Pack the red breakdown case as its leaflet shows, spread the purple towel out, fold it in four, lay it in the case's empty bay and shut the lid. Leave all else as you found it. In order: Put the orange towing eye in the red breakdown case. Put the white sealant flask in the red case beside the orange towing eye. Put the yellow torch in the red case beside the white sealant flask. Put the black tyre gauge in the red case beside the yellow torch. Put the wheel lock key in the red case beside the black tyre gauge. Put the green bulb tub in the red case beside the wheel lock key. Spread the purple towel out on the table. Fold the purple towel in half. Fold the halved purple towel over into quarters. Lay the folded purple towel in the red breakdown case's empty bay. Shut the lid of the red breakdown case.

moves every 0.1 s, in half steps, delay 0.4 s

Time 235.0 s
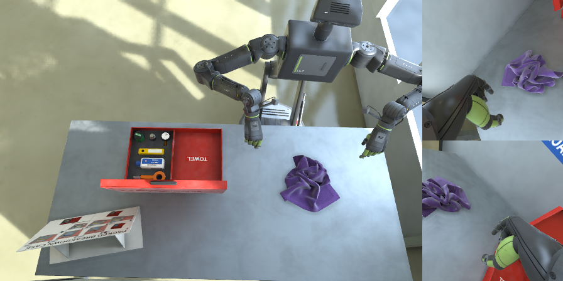C567 R556807384500600500518500402033t515514625i515580625m507543574r490540566l479539559e498783459 L680808373500600500533500594034t514487624i515419625m507456574r490460566l479461560e749769437

hold
hold
hold
hold
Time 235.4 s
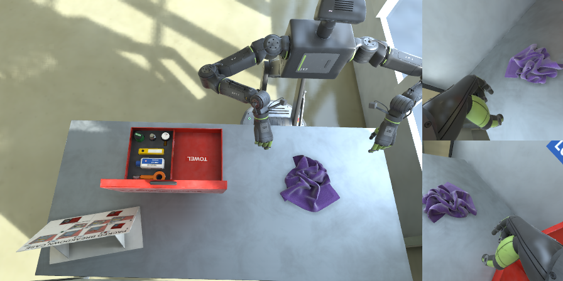C567 R565807382500600500524500403033t515514625i515580625m507543574r490540566l479539559e503783453 L689808379500600500528500596034t514487624i515419625m507456574r490460566l479461560e756769449

hold
hold
hold
hold
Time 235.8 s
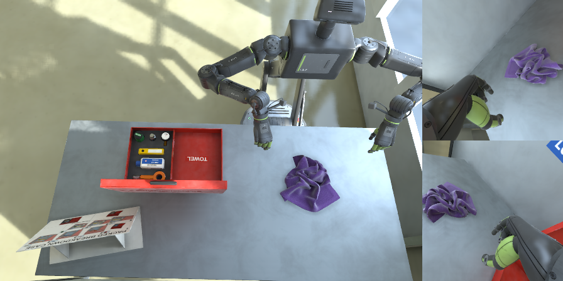C567 R564808382500600500524500403033t515514625i515580625m507543574r490540566l479539559e503783453 L688808378500600500528500596034t514487624i515419625m507456574r490460566l479461560e756769449

R509506489499508498500t500498500i500503500 L493506490501496502500t500502500i500498500
R521516473499516496500 L484516473499490504500
R534532451498526494500t500498500i500502500 L472530454498484509500
R545542431498536492500 L463540438499480513500
R552550420499542490500 L455548425500476515500
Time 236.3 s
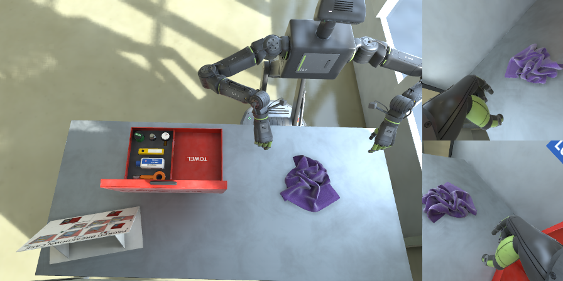C567 R564807382500600500524500403033t515514625i515580625m507543574r490540566l479539559e503783453 L689808379500600500528500596034t514487624i515419625m507456574r490460566l479461560e756769449

R555552417497544490500 L452552420498472515500
R559552416497546490500 L452552420498470515500
R559552416497548490500 L450552421498470515500t501500500e440528438
R559552416495548491500 L449552419498472515500e430528437
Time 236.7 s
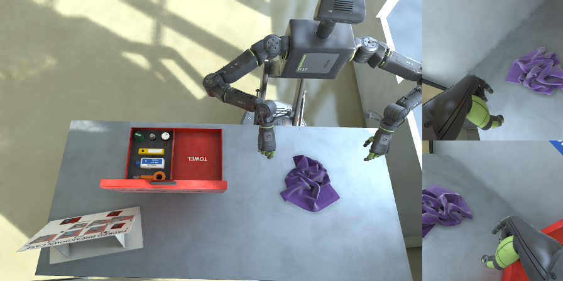C567 R571814371504600499505498400036t515512625i515582625m507543574r490540566l479539559e511789442 L683814369494600500517501599037t514489624i515418625m507456574r490460566l479461560e751771440

R557550417495546491500 L451550418498472515500e428534444
R554548422495544491500 L454548426498474515500e428536452
R550544429495540491500 L458544433498476513500e431536462
R537532448496530493500 L468530449496480509500e442526471
